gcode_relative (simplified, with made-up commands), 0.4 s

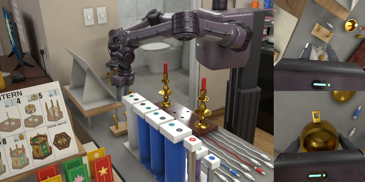R 542 -512 109, 1 0 -100, 52 86 0, 108. L 568 84 211, 12 -12 -98, -71 -71 0, 44. Base. Camera 665 1242 733, -13 -91 -39, -98 17 -5

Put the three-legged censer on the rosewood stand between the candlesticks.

T1 G91 G1 X-6.7 Y32.1 Z28.5 A0.1 B0.0 C13.7 S97.8
T2 G91 G1 X0.1 Y0.1 Z-0.1
